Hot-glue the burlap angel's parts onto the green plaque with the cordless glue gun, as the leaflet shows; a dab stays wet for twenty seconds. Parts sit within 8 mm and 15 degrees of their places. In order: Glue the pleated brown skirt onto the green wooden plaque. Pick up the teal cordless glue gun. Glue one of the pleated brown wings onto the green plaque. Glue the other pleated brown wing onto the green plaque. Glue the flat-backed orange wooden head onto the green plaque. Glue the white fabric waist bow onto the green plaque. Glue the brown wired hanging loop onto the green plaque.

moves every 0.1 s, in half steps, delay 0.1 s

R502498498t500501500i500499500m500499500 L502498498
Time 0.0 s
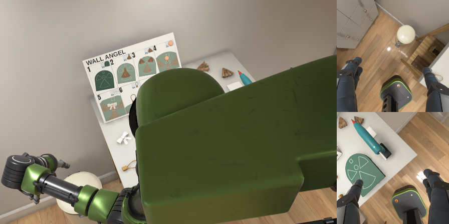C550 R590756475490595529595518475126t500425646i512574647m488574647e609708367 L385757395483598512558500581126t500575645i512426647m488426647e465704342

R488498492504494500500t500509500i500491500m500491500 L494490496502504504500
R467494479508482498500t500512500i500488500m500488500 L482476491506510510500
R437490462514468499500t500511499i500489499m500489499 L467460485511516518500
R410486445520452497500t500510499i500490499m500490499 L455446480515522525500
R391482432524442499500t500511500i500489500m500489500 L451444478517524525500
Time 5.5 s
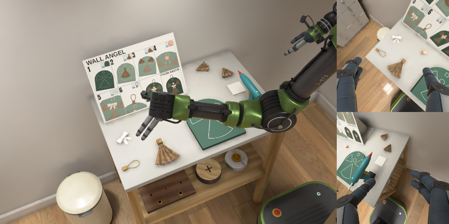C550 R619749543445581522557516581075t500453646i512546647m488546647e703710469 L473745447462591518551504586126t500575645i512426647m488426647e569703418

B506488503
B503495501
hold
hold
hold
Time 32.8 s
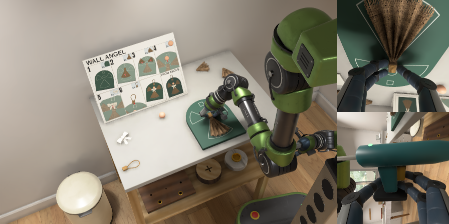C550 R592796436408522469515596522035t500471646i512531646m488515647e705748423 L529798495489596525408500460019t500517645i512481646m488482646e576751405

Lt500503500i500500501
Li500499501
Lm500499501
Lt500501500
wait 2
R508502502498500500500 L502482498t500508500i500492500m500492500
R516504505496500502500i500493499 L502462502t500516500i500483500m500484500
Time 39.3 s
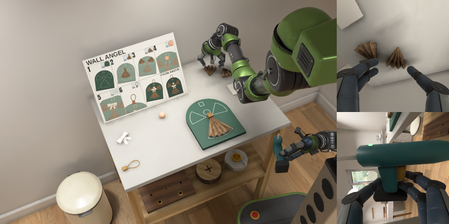C550 R596797437407520468514597518035t500471646i512532646m488515647e704747422 L537792571507598521401504512062t500540646i512461647m488461647e564735471

hold
hold
hold
hold
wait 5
L500514498492500498500
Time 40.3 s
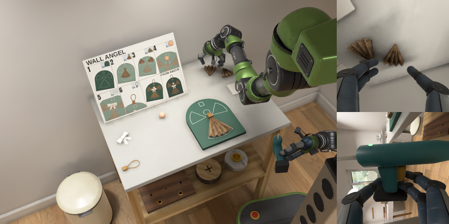C550 R596797437407520468514597518035t500471646i512532646m488515647e704747422 L537793572501597525401498512062t500540646i512461647m488461647e565736470

L498530498486500495500
L498542500480500495500
L498546500478502495500
L500540500480502495500
L500534500484502497500
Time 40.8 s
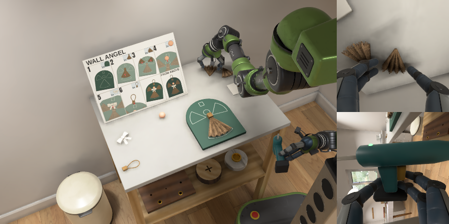C550 R596797437407520468514597518035t500471646i512532646m488515647e704747422 L537800572503599515401501513062t500540646i512461647m488461647e564731476

L500520498490500498500
L500510498
hold
hold
hold
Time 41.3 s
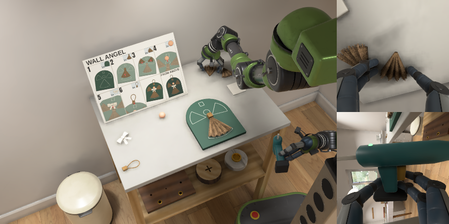C550 R596797437407520468514597518035t500471646i512532646m488515647e704747422 L537803572505600509401503513062t500540646i512461647m488461647e563726482

hold
Lt500495500i500505500m500505500
hold
Lt500495500i500505500m500505500
Lt500495500i500505500m500505500
Lt500495500i500505500m500505500
Lt500495500i500505500m500506500
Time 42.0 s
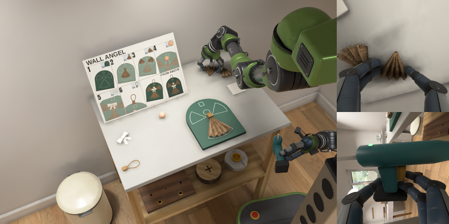C550 R596797437407520468514597518035t500471646i512532646m488515647e704747422 L537803572505600509401503513051t500534646i512467647m488466647e563726482

Lt500495500i500505500m500506500
Lt500500499i500505500m500501500
Li500505500m500500499
Li500505500
Li500505500
